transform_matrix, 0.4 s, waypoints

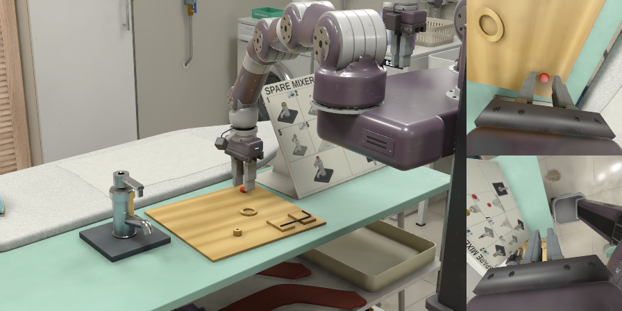R 311 -228 1219, 0 -1 -100, -100 1 0, 14. L 554 46 893, -1 0 -100, 100 8 -1, 34. Base. Camera -834 1079 1621, 76 -55 -35, -58 -81 0
right matrix: -0.010 -1.000 -0.002 0.311 -1.000 0.010 -0.010 -0.228 0.010 0.002 -1.000 1.219; gripper: 0.014
left matrix: -0.084 0.996 -0.006 0.554 0.996 0.084 -0.004 0.046 -0.004 -0.007 -1.000 0.893; gripper: 0.034
base: 0.000 0.000 0.000

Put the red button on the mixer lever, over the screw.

right matrix: -0.010 -1.000 -0.001 0.311 -1.000 0.010 -0.010 -0.228 0.010 0.001 -1.000 1.219
left matrix: -0.084 0.996 -0.004 0.554 0.996 0.084 -0.005 0.046 -0.005 -0.004 -1.000 0.888
